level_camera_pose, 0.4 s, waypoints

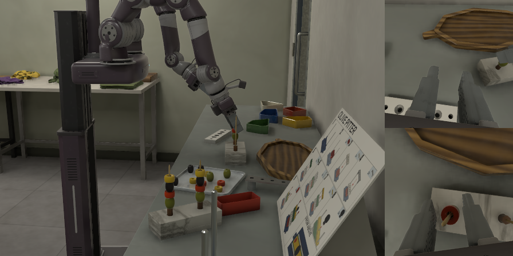R 157 384 1584, 46 88 11, 23 0 -97, 35. L 94 298 1775, 74 57 -34, -42 1 -91, 28. Base. Camera 1347, 0 24 97, 100 0 0
R539596646546588511523500403035 L523574694574557466458501409028 B500500500

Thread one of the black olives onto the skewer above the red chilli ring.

R524589636547588508517500401035
